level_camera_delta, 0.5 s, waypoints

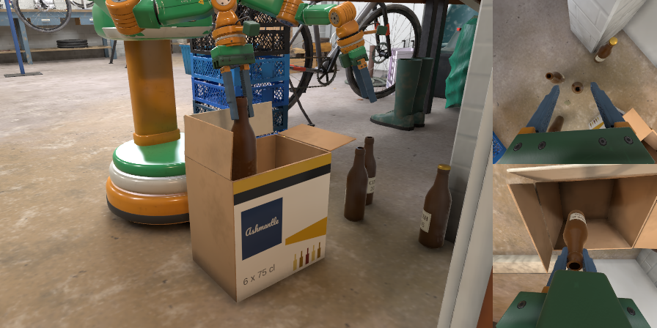R -12 176 768, 14 96 -24, 88 -1 48, 25. L 336 192 1030, 38 92 -1, -1 -1 -100, 63. Camera 573, -1 35 94, 100 2 0

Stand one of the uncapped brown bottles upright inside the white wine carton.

R472601501502559501475 L500500500
